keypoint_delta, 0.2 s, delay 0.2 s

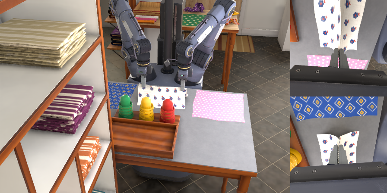R -22 852 1419, 0 100 0, 21 0 98, 2. L 184 852 1375, 0 100 0, 21 0 98, 2. Base. Camera 940, -1 55 84, 100 2 0

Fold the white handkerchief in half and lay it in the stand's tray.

R498443497499500503497500494 L497443498500500493502500502 B500500500
